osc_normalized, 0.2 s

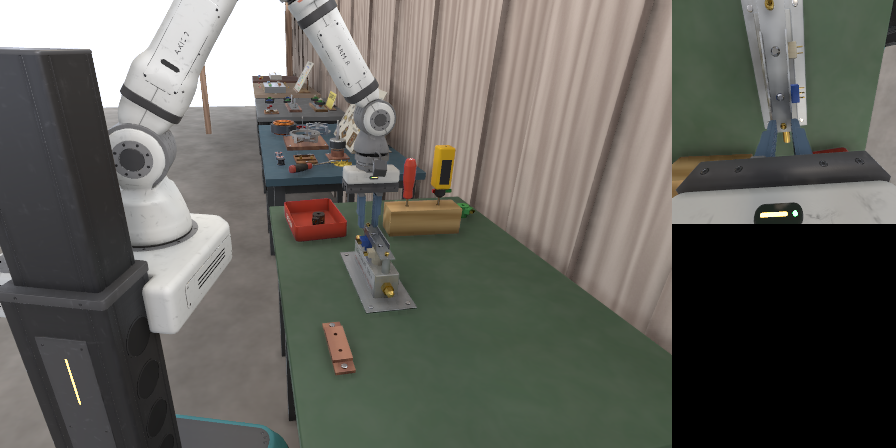R 204 -414 953, -1 0 -100, -30 95 1, 20. Base. Camera -617 -439 1310, 91 11 -41, 12 -99 2

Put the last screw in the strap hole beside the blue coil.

[0.032, -0.033, 0.077, 0.008, -0.030, -0.014, 0.64, 0.000, 0.000, 0.000]
